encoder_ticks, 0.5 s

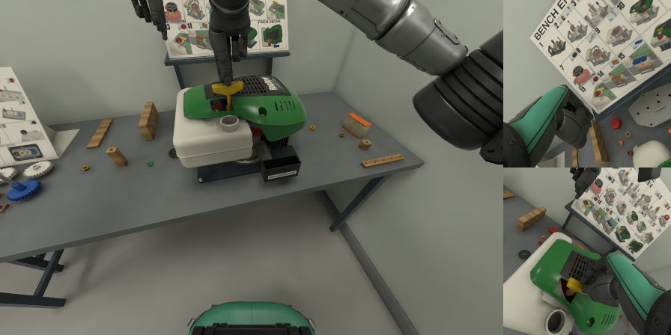R joints 111 12 -70 82 63 -91 54, 582 60 300, 1 1 -100, 98 19 1, 1, tips 11 40 124, 22 52 124, 4 59 125, -10 43 56, -22 42 51. L joints 126 22 -100 43 75 -66 35, 775 251 343, 18 12 -98, -95 -22 -20, 0, tips 21 -44 80, 17 -48 125, 6 -43 74, -10 -40 66, -22 -39 60. Torso joints 168. Base. Head 0 35. Camera 179 1 447, 67 0 -74, 0 -100 0
3305,2185,1250,2975,2760,1010,2667,1,11,40,124,22,52,124,4,59,125,-10,43,56,-22,42,51,3478,2299,907,2532,2902,1298,2448,0,21,-44,80,17,-48,125,6,-43,74,-10,-40,66,-22,-39,60,168,0,0,2048,2049,2452

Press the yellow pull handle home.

3302,2188,1252,2978,2758,1012,2665,0,21,81,100,19,35,116,5,39,114,-10,43,56,-21,41,51,3478,2295,908,2526,2902,1298,2445,0,21,-44,80,17,-48,125,6,-43,75,-10,-40,66,-22,-38,59,167,0,0,2048,2050,2451
